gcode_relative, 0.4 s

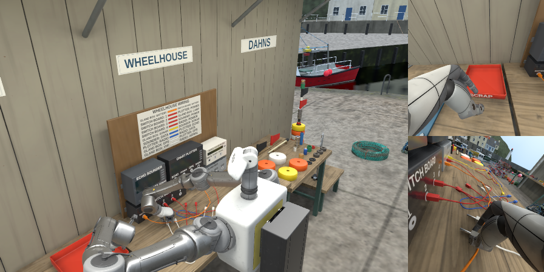R 675 -76 16, 19 -11 -98, -48 -88 0, 3, tips 16 37 134, 17 64 135, 7 47 80, -11 44 71. L 490 357 252, 18 -38 -91, -90 -43 1, 16, tips 15 -28 134, 16 -74 136, 6 -47 80, -11 -43 71. Base. Camera -449 836 1168, 61 -69 -38, -76 -65 -3

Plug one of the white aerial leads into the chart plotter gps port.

T1 G91 G1 X14.9 Y-7.8 Z0.7 A0.0 B0.0 C0.0 S0.0
T1 M100 (thumb) 0.2 8.1 -2.4
T1 M100 (index) 1.2 -7.3 -3.4
T1 M100 (middle) 0.1 0.2 -4.2
T1 M100 (ring) 0.0 0.1 -3.6
T2 G91 G1 X0.0 Y0.0 Z0.0 A0.0 B0.0 C0.0 S15.8
